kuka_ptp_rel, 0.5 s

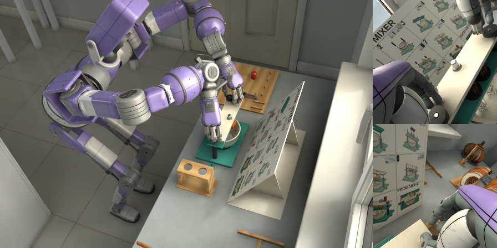R joints 149 17 -107 87 84 -105 130, 580 -95 170, 2 1 -100, 41 -91 0, 21, tips 27 40 117, 24 77 127, 6 73 125, -10 40 65. L joints 144 45 -100 106 83 -58 36, 573 91 166, 1 0 -100, -87 50 -1, 36, tips 15 -21 124, 24 -72 125, 6 -72 125, -10 -41 66. Torso joints 293. Base. Camera 930 -969 1287, -31 59 -75, 92 38 -8

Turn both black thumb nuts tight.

R: PTP_REL {A1 -0.06, A2 0.12, A3 -0.07, A4 -0.19, A5 -0.07, A6 0.13, A7 -0.30}
R: GRIP(39.7)
R: SET_thumb({thumb_x 2.2, thumb_y 13.8, thumb_z 0.9})
R: SET_index({index_x 0.1, index_y -4.1, index_z -0.5})
L: PTP_REL {A1 -0.14, A2 -0.38, A3 -0.03, A4 -0.48, A5 0.05, A6 0.05, A7 -0.12}
L: GRIP(35.6)
SET_base({forward -0.6, left 0.2, turn_left 0.01})
